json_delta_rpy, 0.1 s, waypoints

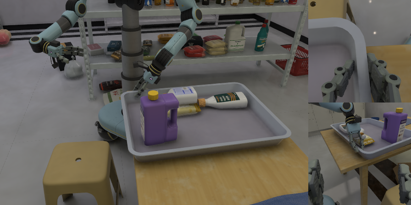R 436 -2 822, -24 96 -16, 97 25 0, 104. L 352 303 668, 36 -45 -82, -80 -61 -1, 18. Camera 1231 1006 1311, -70 -48 -52, -56 83 0

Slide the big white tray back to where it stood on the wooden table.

{"right": {"position": {"x": 1.1, "y": 0.3, "z": 0.0}, "rotation": {"roll": -0.1, "pitch": 0.3, "yaw": 0.3}}, "left": {"position": {"x": 19.3, "y": 25.1, "z": 0.0}, "rotation": {"roll": -0.1, "pitch": 0.8, "yaw": -0.5}, "grip": 0.11}}
